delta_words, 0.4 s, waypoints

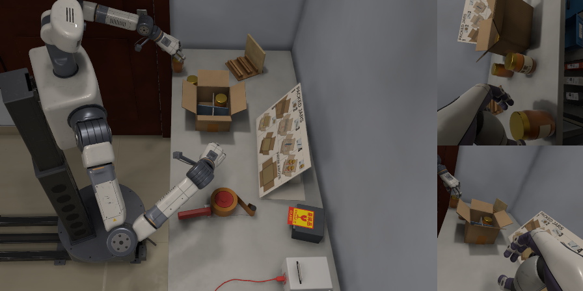R 49 1328 892, -6 91 41, 51 -33 80, 31, tips 15 24 124, 24 70 126, 6 69 125, -10 41 66, -21 39 59. L -111 1442 1549, 30 87 40, -79 0 61, 62, tips 15 -8 124, 23 -85 126, 6 -85 126, -10 -40 66, -22 -39 60. Base. Camera 1550, 6 81 58, 100 -7 0

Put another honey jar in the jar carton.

R right 0 tipaway 0t500500500i501500500m500500500r500500499l500500500 L right 9 down 25 away 10 tipaway 0 open 1t500500500i500500500r500500500l500500500 B500500500
